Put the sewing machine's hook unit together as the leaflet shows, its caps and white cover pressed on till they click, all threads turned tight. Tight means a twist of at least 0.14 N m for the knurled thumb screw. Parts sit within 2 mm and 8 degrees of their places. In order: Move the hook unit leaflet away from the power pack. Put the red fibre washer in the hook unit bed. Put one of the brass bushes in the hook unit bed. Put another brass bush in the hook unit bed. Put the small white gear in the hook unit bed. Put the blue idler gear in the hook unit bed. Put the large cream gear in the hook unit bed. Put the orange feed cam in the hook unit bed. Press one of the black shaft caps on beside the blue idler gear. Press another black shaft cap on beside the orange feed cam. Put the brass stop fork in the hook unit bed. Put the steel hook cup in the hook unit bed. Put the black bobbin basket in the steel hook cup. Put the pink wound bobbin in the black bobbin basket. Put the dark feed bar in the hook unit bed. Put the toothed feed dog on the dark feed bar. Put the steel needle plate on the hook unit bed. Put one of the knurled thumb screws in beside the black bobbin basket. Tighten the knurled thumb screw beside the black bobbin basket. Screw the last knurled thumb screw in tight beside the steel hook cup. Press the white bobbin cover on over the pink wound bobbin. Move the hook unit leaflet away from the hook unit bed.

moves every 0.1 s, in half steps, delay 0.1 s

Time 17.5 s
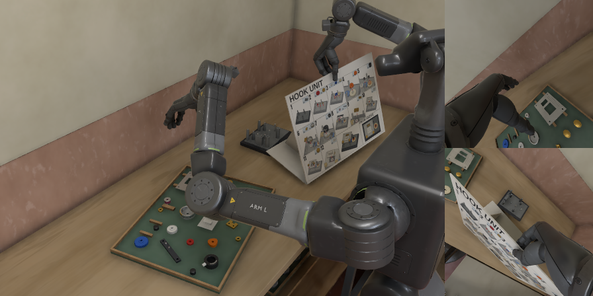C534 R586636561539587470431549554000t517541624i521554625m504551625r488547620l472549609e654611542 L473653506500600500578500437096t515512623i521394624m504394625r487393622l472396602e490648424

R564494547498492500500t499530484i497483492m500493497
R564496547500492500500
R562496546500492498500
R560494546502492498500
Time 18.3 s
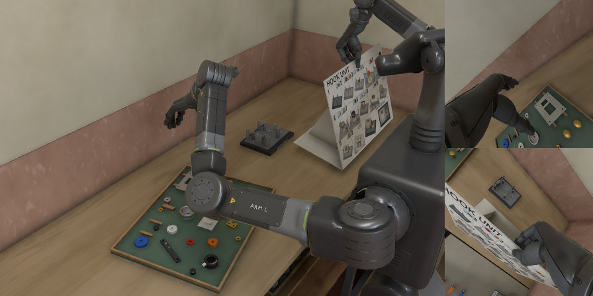C534 R609635580542587474427549547000t518540624i523553625m503551625r487549621l472549609e661616541 L473653506500600500578500437096t515512623i521394624m504394625r487393622l472396602e490649424

R531496527500520498500
R529496527500522498500
R529496527500520500500
R529494525502520500500
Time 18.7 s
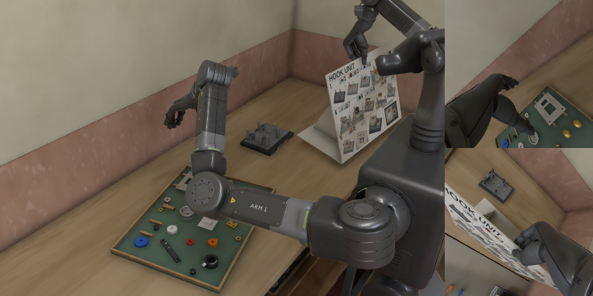C534 R615635585538587468433550556000t517540624i523553625m503551625r487549621l472549609e662617541 L473653506500600500578500437096t515512623i521394624m504394625r487393622l472396602e490649424

R529494525502520500500e503492497
R527494524500520498500
R527494526500520498500
R525496526500520498500
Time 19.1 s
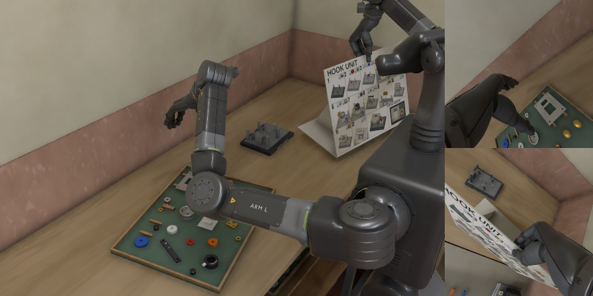C534 R621635591533587464442549564000t517540624i523553625m503551625r487549621l472549609e662616540 L473653506500600500578500437096t515512623i521394624m504394625r487393622l472396602e490649424

R526496524500520500500t497531484i496483492r501496498
R524496522500520500500
R517496514500520500500
R508496508500518500500
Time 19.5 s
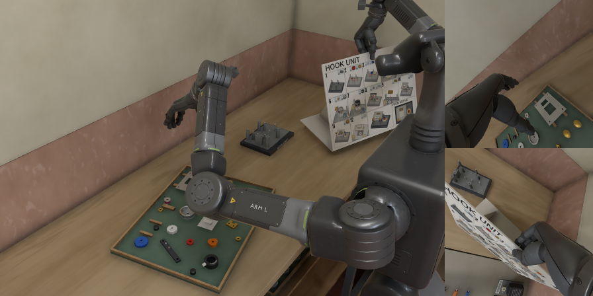C534 R625635596528587459451549572000t517540624i522553625m503551625r488548621l472549609e661615541 L473653506500600500578500437096t515512623i521394624m504394625r487393622l472396602e490649424

R505494503502518500500
R504494501502520500500
R504496501500520500500
R504496501500520500500
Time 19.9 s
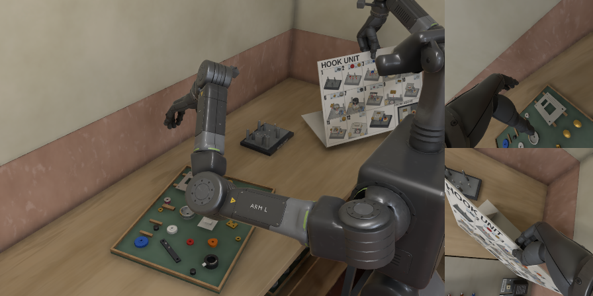C534 R626635597523587457459549577000t517540624i522553625m503551625r488548621l472549609e661615541 L473653506500600500578500437096t515512623i521394624m504394625r487393622l472396602e490649424

R504496501500520500500t496531484r501498499
R504494501500520500500
R502494500498520500500
R502494500500520500500
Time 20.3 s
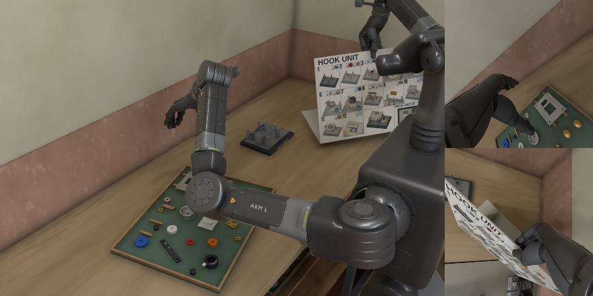C534 R627635598516587454472549582000t516540624i522553625m503551625r488549621l472549609e661615541 L473653506500600500578500437096t515512623i521394624m504394625r487393622l472396602e490649424

R502496500500520498500
R504496501500520500500
R504496501500520500500
R502496498500520500500
